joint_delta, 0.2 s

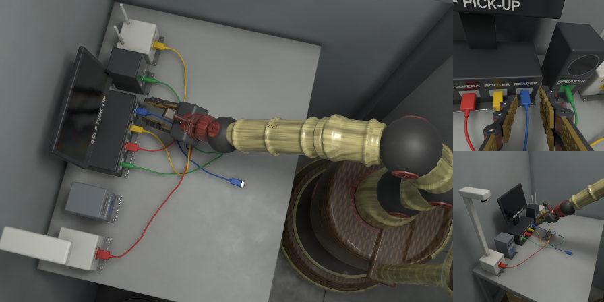R joints -6 -5 30 105 -90 12 -93, 696 13 94, 76 -12 -64, -1 -98 17, 34. Torso joints 23. Camera 393 317 1491, 6 -19 -98, -94 -33 0

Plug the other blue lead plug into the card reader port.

R453509446537589605499500
